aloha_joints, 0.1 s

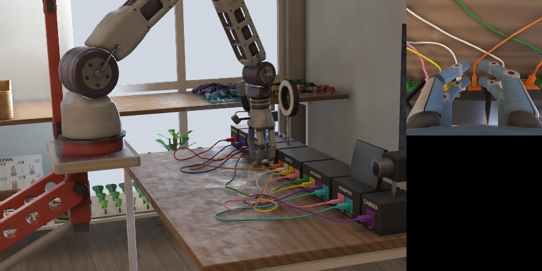R joints -13 44 110 -1 24 -76, 782 117 68, 3 0 -100, 0 100 0, 16, tips 18 -16 147, 18 16 147, -18 16 147, -18 -15 147. Torso joints 446. Base. Camera 70 -1669 527, 28 94 -20, 96 -29 -3
[-0.225, 0.773, 1.924, -0.010, 0.416, -1.334, 0.12, 0.018, -0.016, 0.147, 0.018, 0.016, 0.147, -0.018, 0.016, 0.147, -0.018, -0.015, 0.147, 0.446, 0.000, 0.000, 0.000]

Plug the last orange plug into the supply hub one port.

[-0.238, 0.648, 2.025, -0.010, 0.442, -1.319, 0.20, 0.018, -0.022, 0.147, 0.018, 0.022, 0.147, -0.018, 0.022, 0.147, -0.018, -0.022, 0.147, 0.446, 0.000, 0.000, 0.000]
